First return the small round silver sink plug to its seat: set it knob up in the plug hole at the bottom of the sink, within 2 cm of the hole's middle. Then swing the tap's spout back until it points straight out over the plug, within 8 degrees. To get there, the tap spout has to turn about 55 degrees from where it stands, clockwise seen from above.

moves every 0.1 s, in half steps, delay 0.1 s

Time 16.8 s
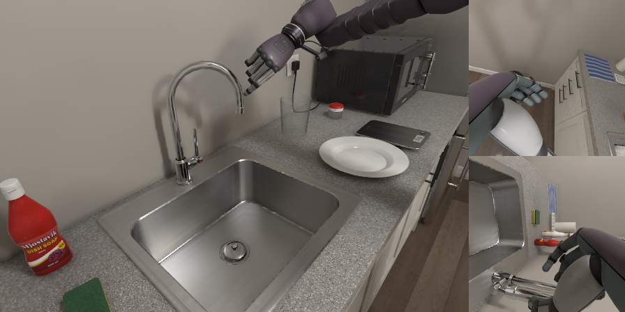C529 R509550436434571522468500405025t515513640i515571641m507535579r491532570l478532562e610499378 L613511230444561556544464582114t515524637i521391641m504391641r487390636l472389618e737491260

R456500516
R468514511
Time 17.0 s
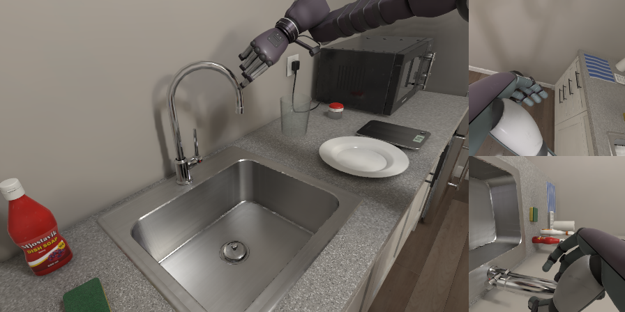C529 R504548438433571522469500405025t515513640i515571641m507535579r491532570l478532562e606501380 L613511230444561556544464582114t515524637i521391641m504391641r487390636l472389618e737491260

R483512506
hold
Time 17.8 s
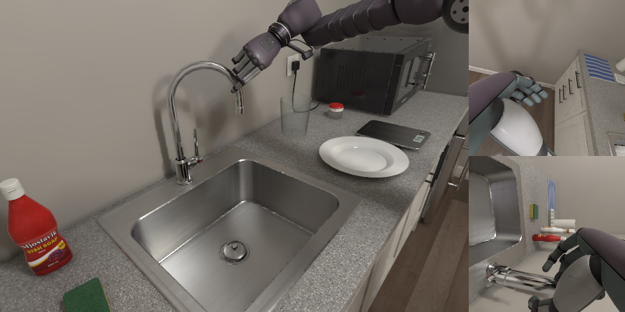C529 R501550439433571522468500405023t515514640i515570641m507535579r491532570l478532562e602504382 L612511230444561556544464582114t515524637i521391641m504391641r487390636l472389618e737491260

Rt500504500i500495500
Rt500504500i500495500
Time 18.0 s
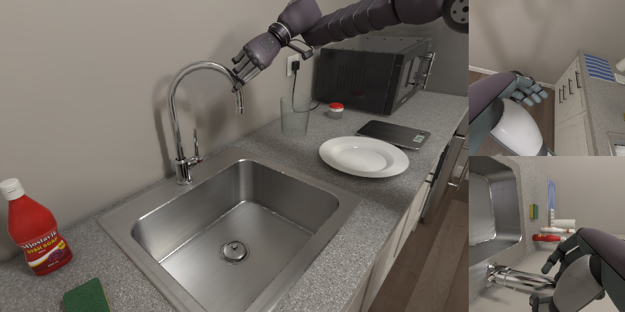C529 R501550439433571523468500405017t515518640i515566641m507535579r491532570l478532562e602504382 L612511230444561556544464582114t515524637i521391641m504391641r487390636l472389618e737491260

Rt500504500i500495500
Rt500504500i500495500
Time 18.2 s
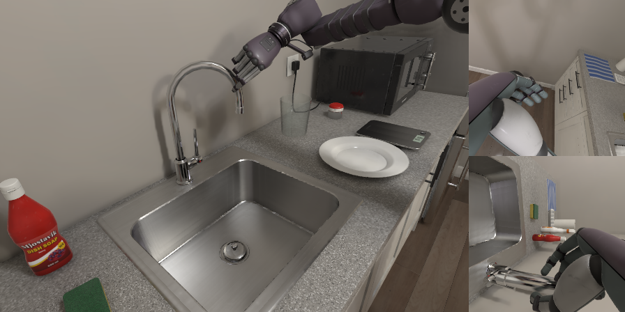C529 R501550439433571523468500405013t515521640i515563641m507535579r491532570l478532562e602504382 L612511230444561556544464582114t515524637i521391641m504391641r487390636l472389618e737491260

Rt499500500i500495500
Ri500495500
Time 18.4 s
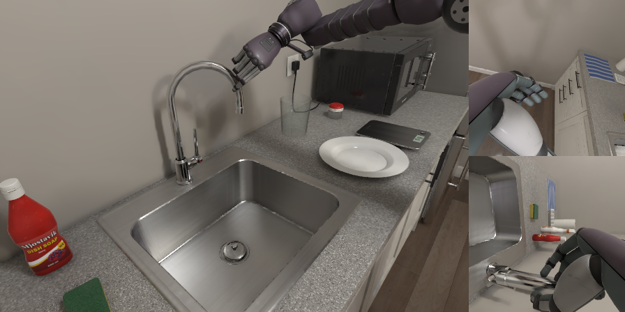C529 R501550439433571523468500405010t515522640i515560641m507535579r491532570l478532562e602504382 L612511230444561556544464582114t515524637i521391641m504391641r487390636l472389618e737491260

Rt500503499i500498499
Rt501510498i501492497m500500498r500501498l500500499
Rt501516496i501487494m500500496r500500496l500500497
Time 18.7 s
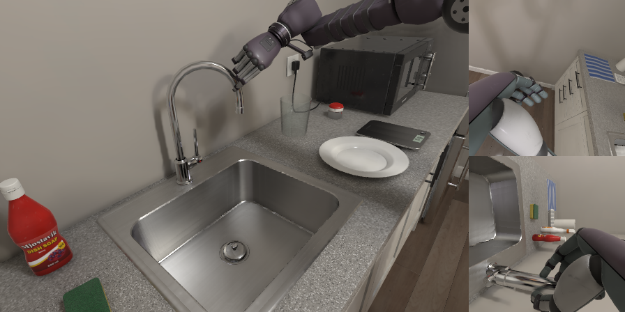C529 R501550439433571523468500405009t515522640i515557641m507535579r491532570l478532562e602504382 L612511230444561556544464582114t515524637i521391641m504391641r487390636l472389618e737491260

R503498495t501517496i502485494m500500496r500500496
R506498488500502500500i502485494m500500496r500501496l500501497
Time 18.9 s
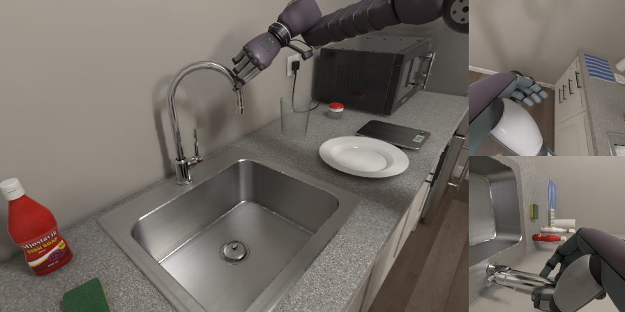C529 R501550439433571523468500405007t515524639i515557640m507535576r491532567l478532560e602504382 L612511230444561556544464582114t515524637i521391641m504391641r487390636l472389618e737491260

R505496476500506500500m500500496r500501496l500501497
R506496462500510500500m500500496l500501497
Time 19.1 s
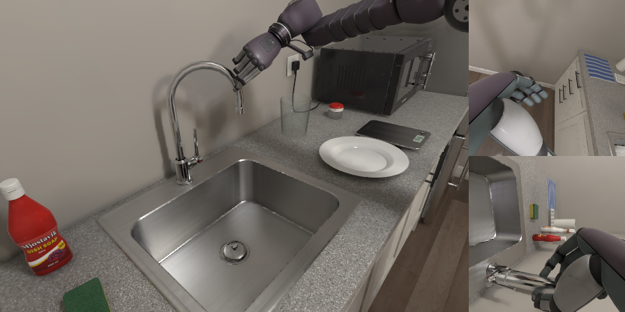C529 R501550439433571523468500405007t515524639i515557640m507535574r491533564l478532558e602504381 L612511230444561556544464582114t515524637i521391641m504391641r487390636l472389618e737491260

R507496449500512500500m500500496r500501497l500501497
R505498439500514500500
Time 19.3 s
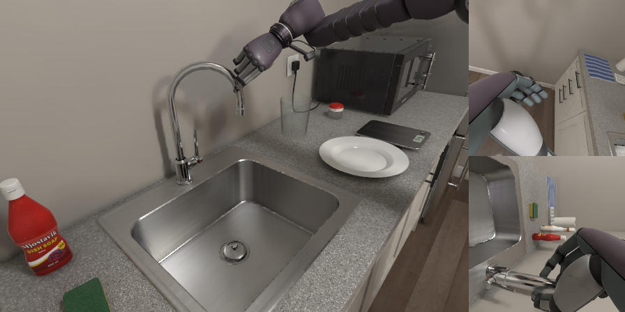C529 R501550435434571525464500407007t515524639i515557640m507535571r491533562l478533556e605502379 L612511230444561556544464582114t515524637i521391641m504391641r487390636l472389618e737491260

R502498436500516500500m500501497r500501497l500501497
R499498433500516500500
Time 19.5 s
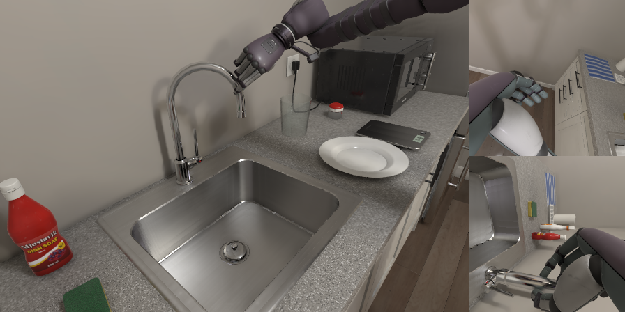C529 R502550431435571528460500408007t516524639i515557640m507535569r491534560l478533555e610498377 L613511230444561556544464582114t515524637i521391641m504391641r487390636l472389618e737491260

R495498433498516500500m500501498r500502498l499501498
R491498434498516500500m500501498l499501499
